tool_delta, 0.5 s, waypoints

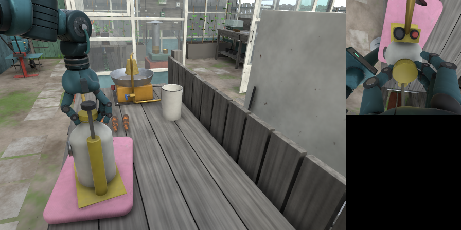R -245 298 561, 1 100 0, 86 -1 50, 41, tips 0 -28 146, 35 45 146, 12 31 147, -12 30 147, -35 45 146. Camera 556, 1 46 89, 100 -3 0

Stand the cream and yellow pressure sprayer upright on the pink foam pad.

R500501501501500500504t500498499i500503500m500502500r500503500l500503500
